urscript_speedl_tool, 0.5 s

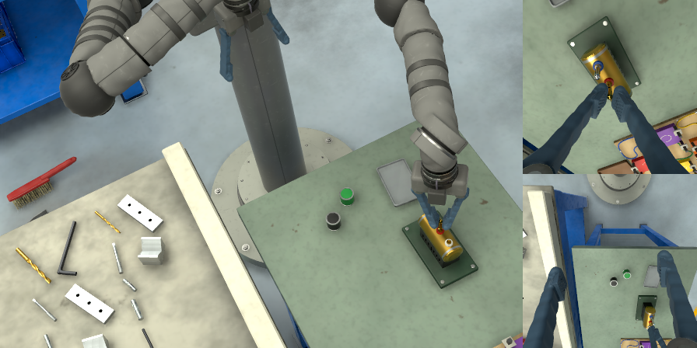R -211 1222 1051, 0 100 0, 82 0 58, 124. L 128 1442 764, 3 99 -10, 97 -5 -24, 7. Camera 1575, -14 84 53, 99 16 0

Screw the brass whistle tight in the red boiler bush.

speedl(in_tool([0.000, 0.000, 0.000, 0.00, 0.00, 0.00]), a=5) # right
rq_move(0) # right
speedl(in_tool([0.000, -0.001, 0.000, -0.02, 0.00, 2.07]), a=5) # left
rq_move(241) # left
